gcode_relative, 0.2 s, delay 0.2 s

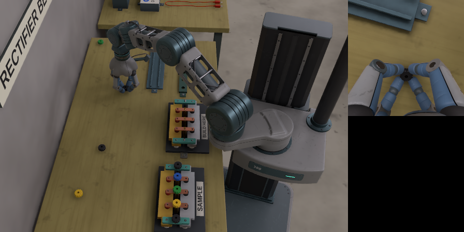R -78 -600 24, 0 -1 -100, 97 -25 0, 21, tips 0 -19 157, 20 0 157, 0 21 157, -20 0 157. Base. Camera 960 -83 1122, -64 -19 -75, -30 96 1

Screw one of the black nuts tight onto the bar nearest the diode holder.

G91 G1 X2.7 Y28.7 Z24.1 A0.0 B0.0 C1.6 S6.0
